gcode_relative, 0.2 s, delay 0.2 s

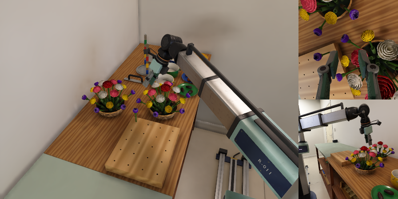R 571 624 155, -14 40 -91, 91 -30 -28, 37. Camera -258 335 773, 73 25 -64, 33 -94 1

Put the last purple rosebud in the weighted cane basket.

G91 G1 X-36.1 Y8.0 Z-18.4 A0.2 B-5.0 C0.2 S37.1
